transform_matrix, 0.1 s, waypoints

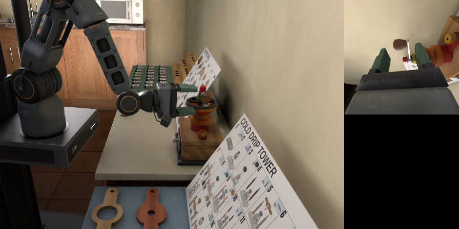R 552 -16 229, 95 30 -1, -1 2 -100, 62. Base. Camera 574 -840 547, -9 91 -41, 99 11 3
matrix: 0.297 -0.014 0.955 0.552 -0.955 0.020 0.297 -0.016 -0.024 -1.000 -0.007 0.229; gripper: 0.062
base: 0.000 0.000 0.000

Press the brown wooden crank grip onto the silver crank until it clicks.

matrix: 0.302 -0.015 0.953 0.553 -0.953 0.022 0.302 -0.015 -0.026 -1.000 -0.007 0.230
base: 0.000 0.000 -0.001
